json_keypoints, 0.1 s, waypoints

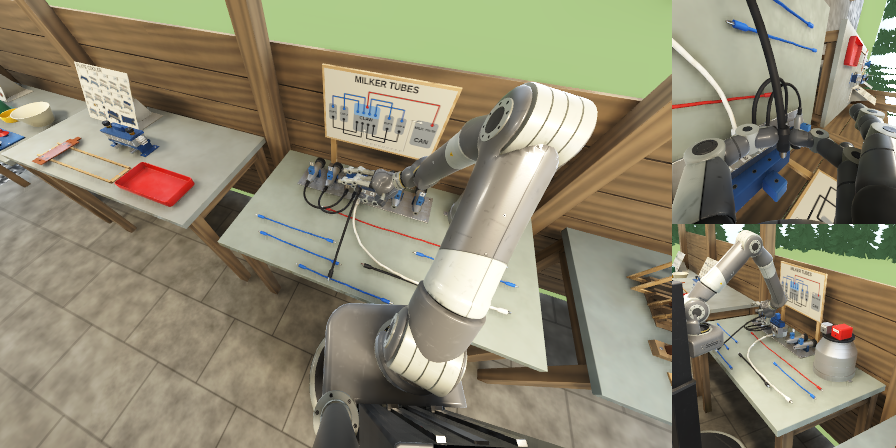R 622 95 186, 25 73 -64, 21 60 77, 10, tips 0 -18 157, 30 94 176, 0 15 158, -30 95 177. Base. Head 2 56. Camera 11 159 863, 56 2 -83, 3 -100 0
{"arm": {"points": [592.1, 7.6, 262.4, 619.1, 86.0, 174.3, 625.4, 104.2, 197.5], "thumb": [0.0, -18.3, 157.1], "index": [30.3, 94.0, 175.9], "middle": [0.0, 15.2, 158.3], "ring": [-30.3, 94.5, 176.6]}, "base": [0.0, 0.0, 0.000], "head": [0.035, 0.978]}

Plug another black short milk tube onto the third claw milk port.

{"arm": {"points": [617.5, -9.0, 179.5, 651.5, 79.8, 105.7, 655.3, 90.1, 122.5], "thumb": [0.0, -1.4, 147.6], "middle": [0.0, -10.8, 141.7], "ring": [-30.3, 94.4, 176.6]}, "base": [0.2, 0.0, -0.001], "head": [0.037, 0.963]}
